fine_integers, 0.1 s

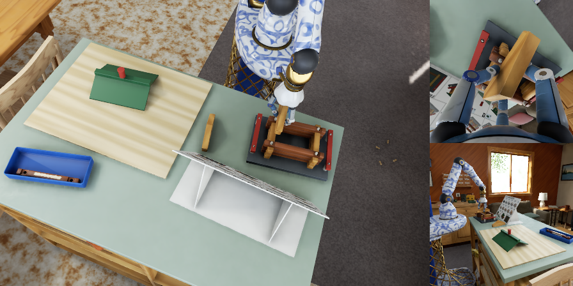R 441 9 124, 0 -2 -100, 19 98 -2, 31, tips 0 -11 148, 23 19 147, -23 19 147. Base. Camera 1100 -248 1022, -51 4 -86, -4 100 7
44055,949,12382,2997,31247,-343,3096,0,-1107,14781,2314,1857,14743,-2290,1891,14697,0,0,0

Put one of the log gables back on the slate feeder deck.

46719,5645,13248,2985,31178,-134,1599,0,1284,13292,1936,169,14403,-1907,205,14312,6,7,0
